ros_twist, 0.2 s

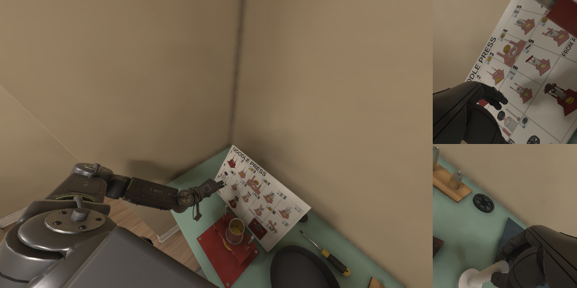R 20 -723 118, 0 0 -100, 80 -60 0, 11, tips 13 26 104, 20 50 105, 4 49 105, -8 33 50, -18 33 45. L 440 180 147, 50 -2 -87, -71 57 -42, 69, tips 13 2 105, 20 -80 106, 5 -80 105, -8 -34 55, -18 -33 50. Base. Camera 125 33 800, 65 30 -70, 41 -91 0

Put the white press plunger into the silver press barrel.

right_twist: {linear: {x: -0.001, y: 0.002, z: 0.019}, angular: {x: 0.00, y: 0.00, z: 0.00}}
right_gripper: {position: 0.000}
right_thumb: {thumb_x: 0.000, thumb_y: 0.000, thumb_z: 0.000}
right_index: {index_x: 0.000, index_y: 0.000, index_z: 0.000}
right_middle: {middle_x: 0.000, middle_y: 0.000, middle_z: 0.000}
right_ring: {ring_x: 0.000, ring_y: 0.000, ring_z: -0.005}
right_little: {little_x: -0.001, little_y: 0.003, little_z: -0.006}
left_twist: {linear: {x: 0.000, y: 0.000, z: 0.000}, angular: {x: 0.00, y: 0.00, z: 0.00}}
left_gripper: {position: 0.069}
left_thumb: {thumb_x: 0.000, thumb_y: 0.000, thumb_z: 0.000}
left_index: {index_x: 0.000, index_y: 0.000, index_z: 0.000}
left_middle: {middle_x: 0.000, middle_y: 0.000, middle_z: 0.000}
left_ring: {ring_x: 0.000, ring_y: 0.000, ring_z: 0.000}
left_little: {little_x: 0.000, little_y: 0.000, little_z: 0.000}
cmd_vel: {linear: {x: 0.000, y: 0.000}, angular: {z: 0.00}}
